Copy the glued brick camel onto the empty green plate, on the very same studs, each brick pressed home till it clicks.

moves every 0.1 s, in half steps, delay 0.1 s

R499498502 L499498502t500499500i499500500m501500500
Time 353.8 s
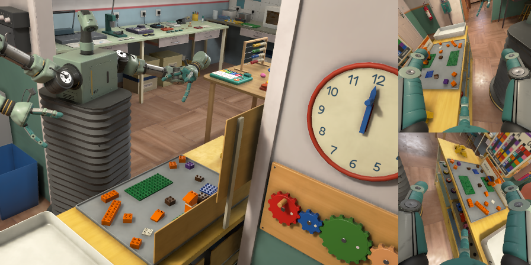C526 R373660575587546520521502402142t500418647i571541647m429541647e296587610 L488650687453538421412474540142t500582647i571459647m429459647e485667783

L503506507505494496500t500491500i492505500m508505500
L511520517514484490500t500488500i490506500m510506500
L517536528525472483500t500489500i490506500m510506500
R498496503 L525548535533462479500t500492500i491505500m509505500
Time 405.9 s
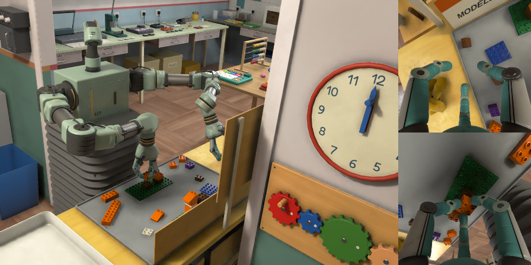C526 R465710577502600506425498566025t500484643i521509645m479509645e414645523 L543696605539588473444499417056t500536646i531482646m469482647e525641691

R497510501
R500506500499500502500t500510495i476491487m524492488
R497502501
hold
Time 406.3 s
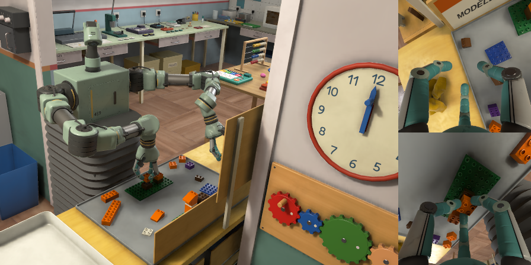C526 R465712577501600505425498566025t500484643i521509645m479510645e416646524 L543696604539588473444499417056t500536646i531482646m469482647e525641691

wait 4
R497498498
hold
hold
Ri476492487
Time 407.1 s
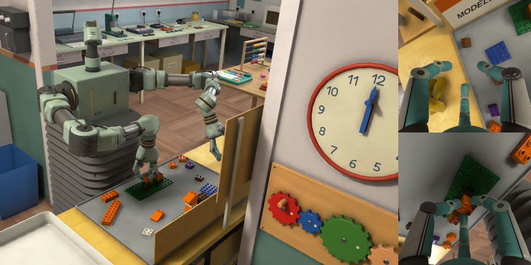C526 R465712577501600504425498566025t500484643i521509645m479510645e416646524 L543696604539588473444499417056t500536646i531482646m469482647e525641691

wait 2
R497500501
R499504502499500502500
R499508502
R499510502496500502500
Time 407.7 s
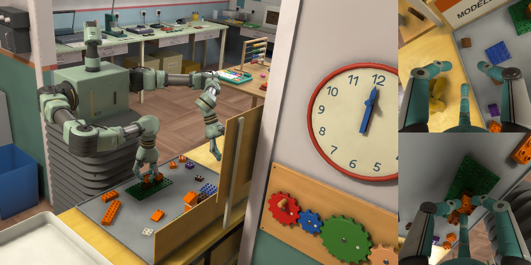C526 R465713577500600504425498566025t500484643i521509645m479510645e417646524 L543696604539588473444499417056t500536646i531482646m469482647e525641691

R497512501496500502500
R497512501496500502500
R497512501i475493488m524493488
R497512501498500503500
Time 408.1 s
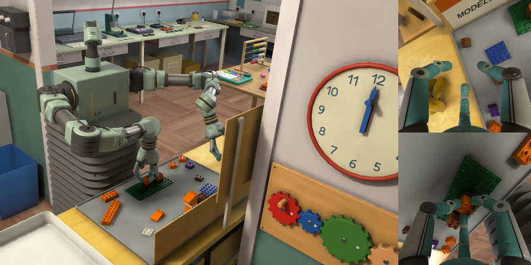C526 R465715577499600502425498566025t500484643i521509645m479510645e418647525 L543696604539588473444499417056t500536646i531482646m469482647e525641691

R497514501
R497514501
R497516501
hold
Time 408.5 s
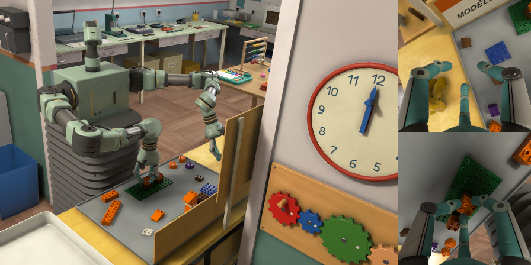C526 R465716577498600501425498566025t500485643i521510645m479510645e418647526 L543696605539588473444499417056t500536646i531482646m469482647e525641691

hold
R496506502t500510495i478489488m522489489
R494496501501500498500
R496484499502500497500
R496474499504500493500
hold
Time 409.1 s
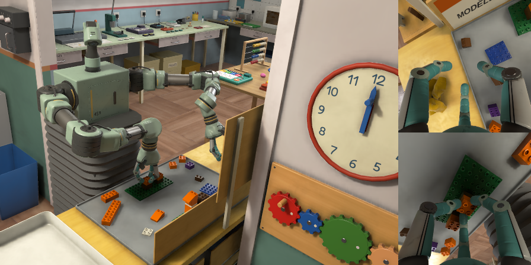C526 R465715577499600502425498566025t500484643i521509645m479509645e418647525 L543696604539588473444499417056t500536646i531482646m469482647e525641691

R494486501502498497500
R496500502500498500500
R497506501499498502500
R499510502
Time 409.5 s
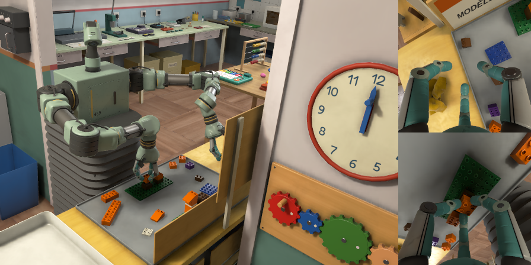C526 R465713577500600503425498566025t500484643i521509645m479509645e417646524 L543696605539588473444499417056t500536646i531482646m469482647e525641691

R500510500498500503500
R499512502496500502500
R497512501496500502500t500511494i478491488m522491488
R496514502
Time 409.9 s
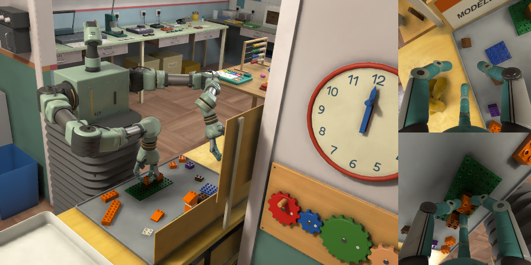C526 R465715577499600502424498566025t500484643i521509645m479509645e418647526 L543696604539588473444499417056t500536646i531482646m469482647e525641691

R497514501
hold
hold
R496506499
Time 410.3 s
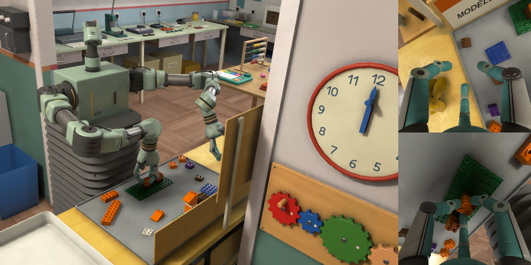C526 R465717578498600501424498566025t500484643i521509645m479509645e419648526 L543696605539588473444499417056t500536646i531482646m469482647e525641691

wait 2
R496502499t500506498i488496496m512495496
R496500499t500500501i500500501m501500500
R496498499t500499500i501501500m499501500
R497492501t500498500i502501500m498501500
R496474499t500496500i503502500m498502500
R493452496500498500500t500489501i507505500m494505500
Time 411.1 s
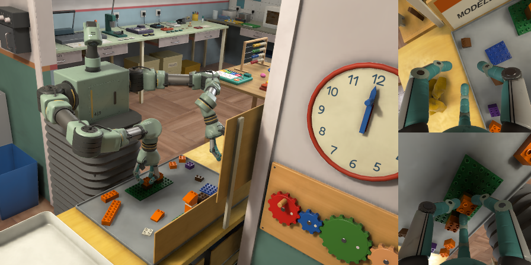C526 R465716578498600501425498566030t500482644i523510645m477510645e419648526 L543696604539588473444499417056t500536646i531482646m469482647e525641691

R475434469500488500500t500485502i509507501m491507501
R451434439500476500500t500487502i506506501m493506501
R429460405499462497500t500492502
R413492385499452497500t500496501
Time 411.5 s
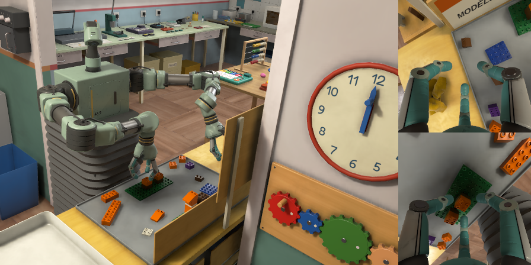C526 R459706570499600501418498557054t500466646i531517646m469517646e410639520 L543696605539588473444499417056t500536646i531482646m469482647e525641691

R403520374499446497500i501501500
R402534373498446499500i501501500
R409538380498450499500t500499500
R419542391498456499500
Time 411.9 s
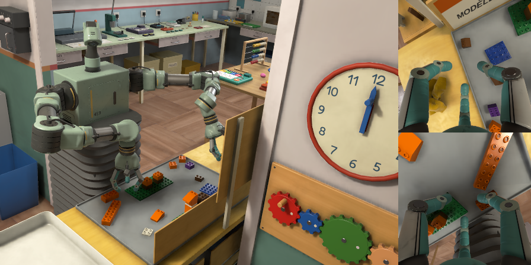C526 R444711548500600500404500530057t500464647i532518646m469518646e386638510 L543696604539588473444499417056t500536646i531482646m469482647e525641691

R437540418500468500500
R455536444500480500500
R475524472500490500500
hold
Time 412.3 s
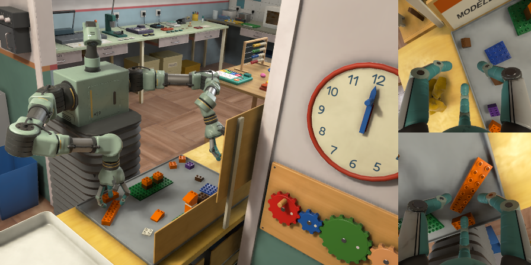C526 R435717537500600501401500515057t500463647i532518646m469518646e373641508 L543696604539588473444499417056t500536646i531482646m469482647e525641691

hold
hold
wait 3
R501496503
hold
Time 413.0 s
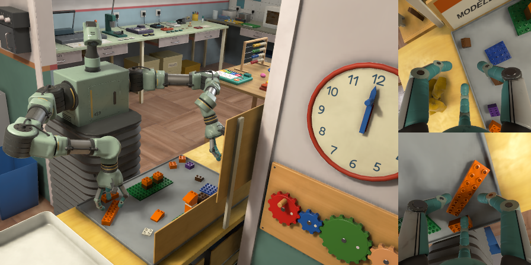C526 R435718536500600500401500514057t500463647i532518646m469518646e373641508 L543696604539588473444499417056t500536646i531482646m469482647e525641691

hold
hold
R499498502
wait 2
R499510502
R497520501
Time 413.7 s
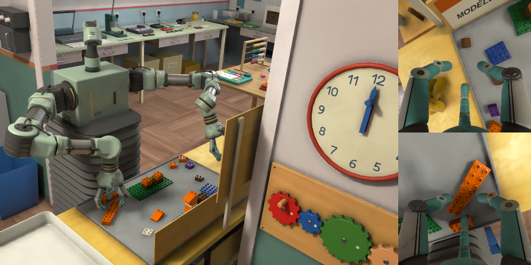C526 R435717537500600500401500514057t500463647i532518646m469518646e373641508 L543696604539588473444499417056t500536646i531482646m469482647e525641691

R497526501
R497522501
R497514501
hold
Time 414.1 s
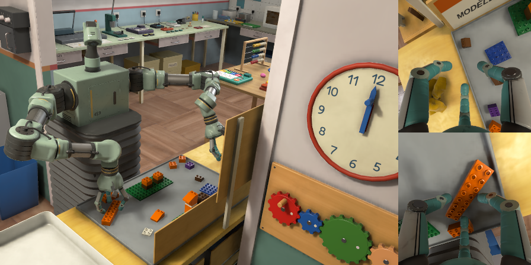C526 R435722537500600500401500514057t500463647i532518646m469518646e373643508 L543696604539588473444499417056t500536646i531482646m469482647e525641691

R499500502498498499500
hold
hold
R499498502500500500500
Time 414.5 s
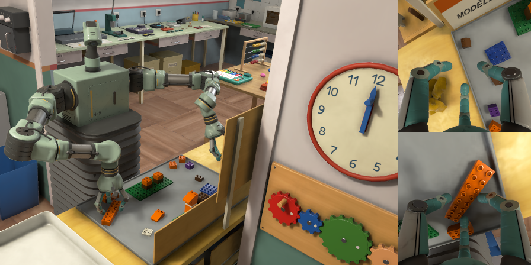C526 R435722537500600500401500514057t500463647i532518646m469518646e374644508 L543696604539588473444499417056t500536646i531482646m469482647e525641691

R497498501t500513502i491495502m508496502
Rt500514502
Rt500516500i490495501m509495501
Rt500519496i488493498m511494499
Rt500521494i487491497m512492498
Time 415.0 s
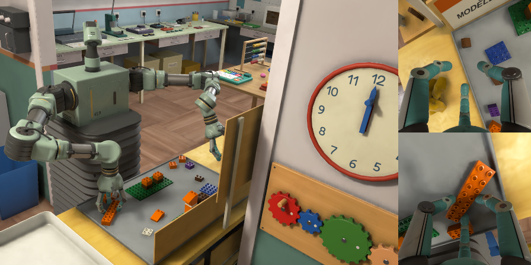C526 R435722537500600500401500514044t500472650i527516649m473516649e373643508 L543696604539588473444499417056t500536646i531482646m469482647e525641691

Rt500521494m511491498
Rm510489497
Ri489488496
Rt500518494
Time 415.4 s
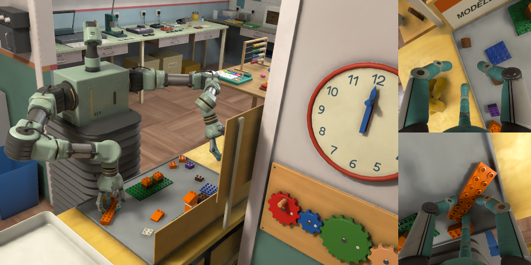C526 R435722537500600500401500514042t500476650i525519650m474518650e373643508 L543696604539588473444499417056t500536646i531482646m469482647e525641691

hold
hold
R498480503500502500500
R500456507500504500500
R515426524501512498500
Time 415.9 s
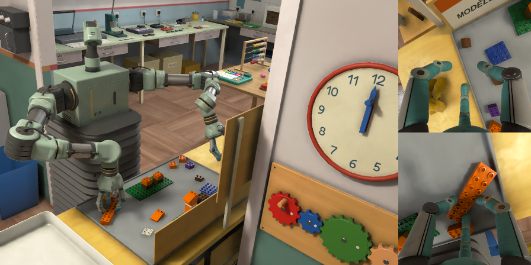C526 R435721537500600500401500514042t500476651i525519650m474518650e373642508 L543696604539588473444499417056t500536646i531482646m469482647e525641691

R531412547501520498500
R554420579504528498500e575460514
R570436601504536498500e605478522
R579458617504542498500e623492531 Le503506495
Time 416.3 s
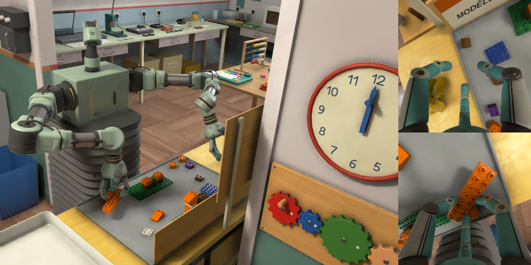C526 R441708545501600501403501526042t500476651i525519650m474518650e383636510 L543696604539588473444499417056t500536646i531482646m469482647e525640691

R582472623504544498500
R583482624505544496500
R583484624507542497500
R579486617507538497500
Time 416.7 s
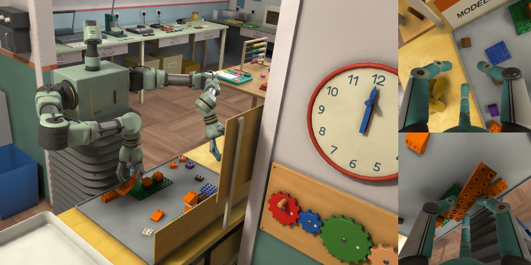C526 R455703565503600503413502549042t500476651i525519650m474518650e405637517 L543696604539588473444499417056t500536646i531482646m469482647e525641691

R569492606504532498500
R554500581504522498500
R536506558501514498500
R520512532
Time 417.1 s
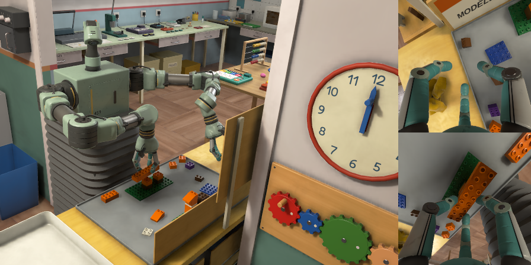C526 R466702581504600504422501563042t500476651i525519650m474518650e418639525 L543696605539588473444499417056t500536646i531482646m469482647e525641691

R507514514
R499514504499500502500
R497512501
hold
